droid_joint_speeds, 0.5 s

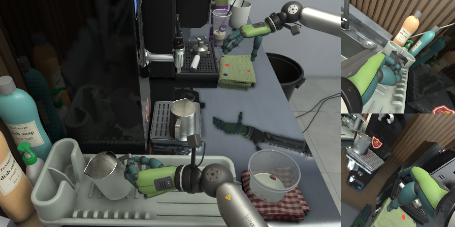R joints 57 32 -46 62 90 -50 -44, 728 -182 160, 22 26 -94, 61 71 34, 96, tips 15 -12 123, 21 106 124, 4 106 125, -13 107 122, -28 104 102. L joints 14 40 -24 95 -24 -51 151, 653 402 124, 92 -20 -34, -21 -98 1, 0, tips 15 -40 124, 25 -53 126, 6 -53 125, -10 -43 56, -22 -42 51. Camera 270 667 694, 52 -54 -66, -72 -69 0

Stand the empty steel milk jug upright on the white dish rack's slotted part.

[0.00, 0.00, 0.00, 0.00, 0.00, 0.00, 0.00, 0.00, 0.000, 0.000, 0.000, 0.000, 0.000, 0.000, 0.000, 0.000, 0.000, 0.000, 0.000, 0.000, 0.000, 0.000, 0.000, -0.04, -0.07, 0.05, -0.01, -0.06, 0.02, -0.02, 1.00, 0.000, 0.000, 0.000, 0.000, 0.000, 0.000, 0.000, 0.000, 0.000, 0.000, 0.000, 0.000, 0.000, 0.000, 0.000]
